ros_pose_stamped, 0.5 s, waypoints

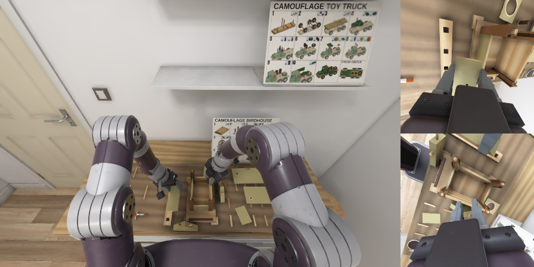R 408 -37 205, 2 26 -97, 80 57 17, 22. L 398 134 140, 7 -33 -94, -4 -94 33, 54. Base. Camera 25 2 868, 73 1 -69, 2 -100 0
right_pose: {position: {x: 0.4076, y: -0.0366, z: 0.2054}, orientation: {x: -0.447, y: -0.885, z: -0.119, w: 0.050}}
right_gripper: {position: 0.0220}
left_pose: {position: {x: 0.3982, y: 0.1345, z: 0.1399}, orientation: {x: 0.985, y: -0.017, z: 0.036, w: 0.166}}
left_gripper: {position: 0.0538}
base: {forward: 0.0000, left: 0.0000, turn_left: 0.000}

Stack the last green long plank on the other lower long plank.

right_pose: {position: {x: 0.3973, y: -0.0300, z: 0.2251}, orientation: {x: -0.746, y: -0.621, z: -0.170, w: 0.171}}
left_pose: {position: {x: 0.4184, y: 0.0418, z: 0.2174}, orientation: {x: 0.939, y: -0.018, z: 0.065, w: 0.338}}
left_gripper: {position: 0.0438}
base: {forward: -0.0001, left: 0.0000, turn_left: 0.000}
